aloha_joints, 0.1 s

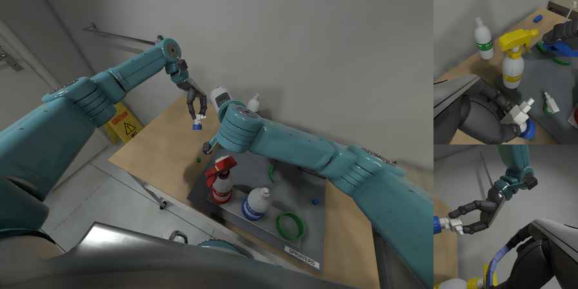R joints 69 8 -74 113 0 -91 41, 506 61 1102, 63 -12 -77, 68 56 47, 48, tips 16 3 124, 15 87 125, 6 45 63. L joints 84 27 -71 53 99 -89 1, 541 177 1025, -63 -12 -77, -68 56 47, 13, tips 16 -32 124, 22 -60 125, 4 -59 125. Torso joints 348. Base. Camera 128 15 1397, 61 12 -78, 20 -98 0
[1.470, 0.475, -1.233, 0.921, 1.728, -1.562, 0.012, 0.14, 0.016, -0.032, 0.124, 0.022, -0.060, 0.125, 0.004, -0.059, 0.125, 1.211, 0.133, -1.293, 1.977, -0.003, -1.584, 0.722, 0.50, 0.016, 0.003, 0.124, 0.015, 0.087, 0.125, 0.006, 0.045, 0.063, 0.348, 0.000, 0.000, 0.000]

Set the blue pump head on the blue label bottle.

[1.503, 0.455, -1.245, 0.900, 1.730, -1.599, 0.176, 0.00, 0.016, -0.043, 0.121, 0.020, -0.053, 0.123, 0.005, -0.055, 0.124, 1.182, 0.057, -1.399, 1.875, -0.157, -1.588, 0.815, 0.34, 0.016, 0.016, 0.124, 0.016, 0.074, 0.124, 0.006, 0.045, 0.063, 0.347, 0.000, 0.000, 0.000]
